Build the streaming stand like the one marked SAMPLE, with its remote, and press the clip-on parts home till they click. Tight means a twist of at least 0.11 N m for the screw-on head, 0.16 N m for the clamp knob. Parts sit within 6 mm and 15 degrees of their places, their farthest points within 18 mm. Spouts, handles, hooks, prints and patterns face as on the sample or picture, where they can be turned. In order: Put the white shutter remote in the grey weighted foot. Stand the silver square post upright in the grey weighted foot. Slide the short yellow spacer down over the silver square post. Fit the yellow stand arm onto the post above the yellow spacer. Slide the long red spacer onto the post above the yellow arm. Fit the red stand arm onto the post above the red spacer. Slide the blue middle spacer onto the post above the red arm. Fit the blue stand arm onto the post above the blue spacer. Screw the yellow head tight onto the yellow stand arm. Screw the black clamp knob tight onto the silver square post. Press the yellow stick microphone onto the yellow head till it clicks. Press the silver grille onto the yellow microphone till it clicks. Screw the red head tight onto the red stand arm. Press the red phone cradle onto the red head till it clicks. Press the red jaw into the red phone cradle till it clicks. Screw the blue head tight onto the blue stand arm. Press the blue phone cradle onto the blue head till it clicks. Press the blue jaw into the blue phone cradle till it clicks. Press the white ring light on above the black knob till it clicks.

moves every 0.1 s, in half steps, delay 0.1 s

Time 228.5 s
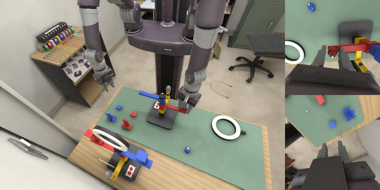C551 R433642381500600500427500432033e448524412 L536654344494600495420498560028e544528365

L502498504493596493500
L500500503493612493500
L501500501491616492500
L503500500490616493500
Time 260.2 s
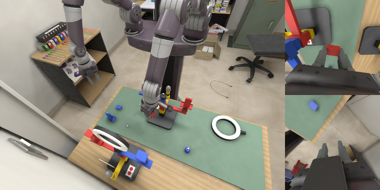C551 R408642397500600500410501457033e432525422 L492656340492599508436502423035e520542370

L557450477497428503500
L560450485496428504500
L561450491496428504500
L561448499497428506500
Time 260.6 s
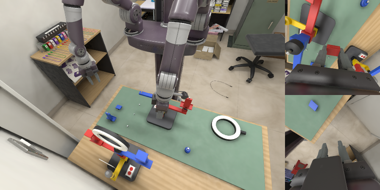C551 R408642396500600500410501457033e432525422 L505644335487599498491497400035e530531372

L562450506497428506500
L564450513497428509500e544448533
L566450518497428509500e544448535
Re498498496 L566450521498428511500e542450540
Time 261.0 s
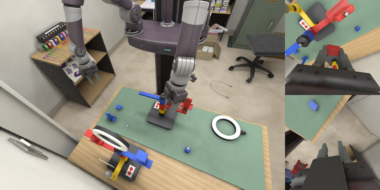C551 R408642397501600500410501457033e432524422 L516635336485598490536496407035e540520379

L567454522498428511500
L563456521498432511500
L559458519498438511500
L544468517499450510500
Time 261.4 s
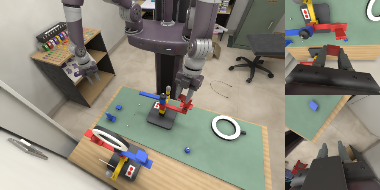C551 R408642397500600500410501457033e431524421 L531624340485597479581500441035e548510388

L530478512500466506500
L514490505500484503500
hold
R501498501 L501498501
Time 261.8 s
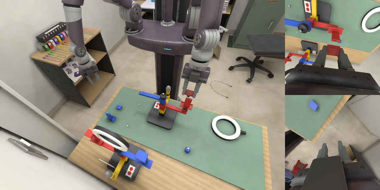C551 R408642397500600500410500457033e431524421 L536620342486596475591503460035e552506394

hold
hold
hold
hold
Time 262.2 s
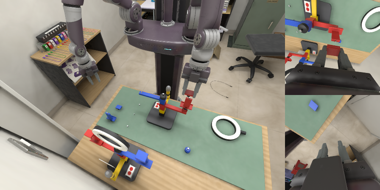C551 R408642397500600500410500457033e431524421 L536620342486596475591503459035e552506394

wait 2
L507504510499500501500
L515510517499502504500
L516516518500502506500
L512520514499502504500
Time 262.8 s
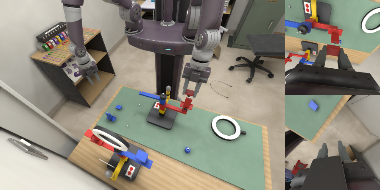C551 R408642396500600500410501457033e431524421 L537621343484596475591504459035e553507396

L506520505
L501516499500500500500
L498514496
L498514493
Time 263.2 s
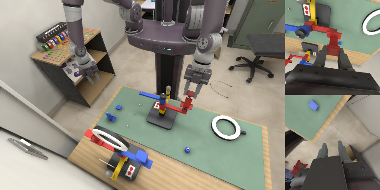C551 R408642397500600500410500457033e431524421 L539625344482595475591506458035e554511396

L501514499500500503500
L502514504
L502514507503500506500
L502516504
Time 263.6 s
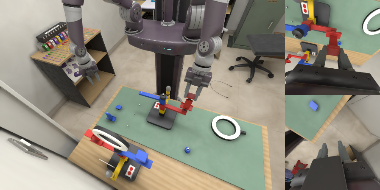C551 R409642397500600500410500457033e431524421 L539627343482595474591506458035e555513395

L500512503504502504500
hold
hold
hold
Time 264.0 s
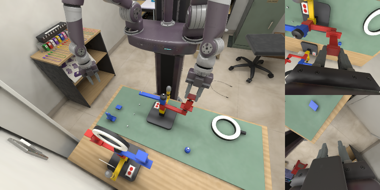C551 R409642397500600500410500457033e431524421 L540628343480595475590508458035e555514394

L495490509501500499500
L492474509501500496500
L490464499
L490464490500500497500
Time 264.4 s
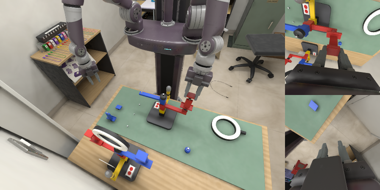C551 R408642397500600500410500457033e431524421 L539626343481595475591507458035e555512395

L494476492
hold
hold
hold
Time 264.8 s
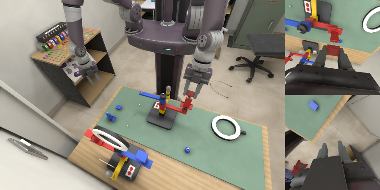C551 R408642397500600500410500457033e431524421 L537621342482595476591506458035e554508395

L506502511
L510506518
L510510518499502501500
L509516514
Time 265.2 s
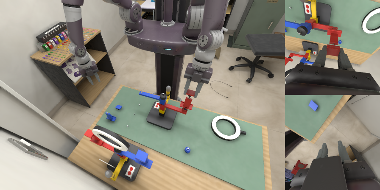C551 R408642397500600500410500457033e431524421 L539622344482595475591506458035e554508396

L504516507
L500516500
L497516494
L498516493
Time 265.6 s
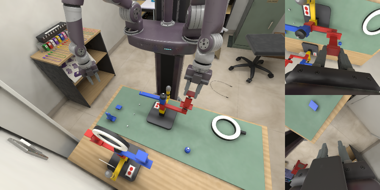C551 R408642397500600500410500457033e431524421 L539626344482595475590506457035e555511396

L503516497502500504500
L504520504503500506500
L502518507503500506500
hold
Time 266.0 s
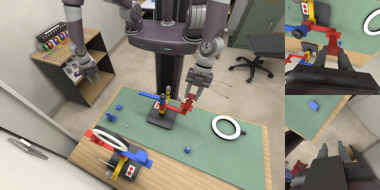C551 R409642397500600500410500457033e431524421 L540628343480595475590508458035e555514395

L496510507
hold
L495508509
L495492509504502498500
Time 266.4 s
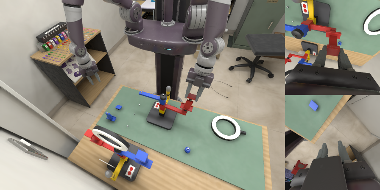C551 R409642397500600500410500457033e431524421 L540628343479594474590508458035e556515395

L493476510504500496500
L490466499501500496500
L490464490
L494476492
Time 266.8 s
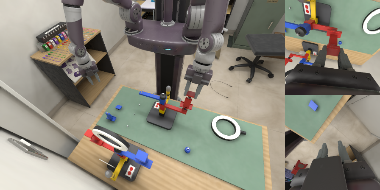C551 R408642396500600500410500457033e431524421 L538623343482595476590507458035e555510396

hold
hold
L501500501499500499500
hold
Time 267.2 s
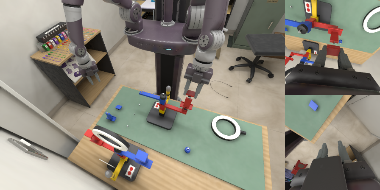C551 R408642397500600500410500457033e431524421 L538621342481595476590507458035e554509396

hold
L506508511503500500500
L510518518504500498500
L509520511
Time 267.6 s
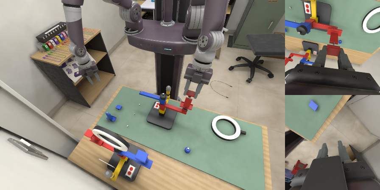C551 R408642397500600500410500457033e431524421 L538623343482596476590507458035e554509396

L503518503
L498516496
L497516494
L500512497
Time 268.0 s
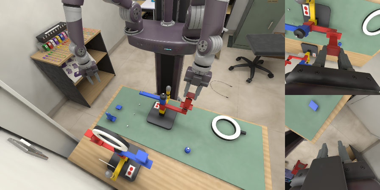C551 R408642397500600500410500457033e431524421 L539627343483596477590506458035e554511393

L504510501500500503500
L506508503502500504500
L507508501503500506500
hold
